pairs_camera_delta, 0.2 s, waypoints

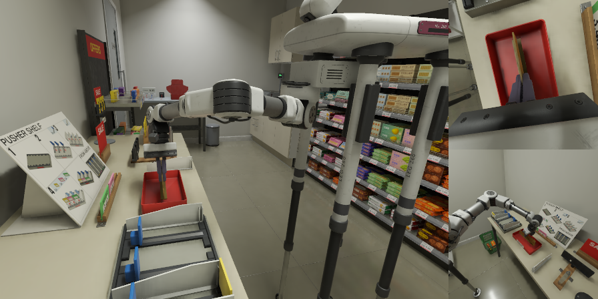R -216 100 856, 9 99 -7, -96 7 -26, 2. Base. Camera 404, 3 -95 -30

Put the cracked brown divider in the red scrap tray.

position x=-1 y=+22 z=+7 rotation rx=+0.0 ry=+0.0 rz=-0.1 grip=-2 | base forward=+0 left=+0 turn_left=+0.0
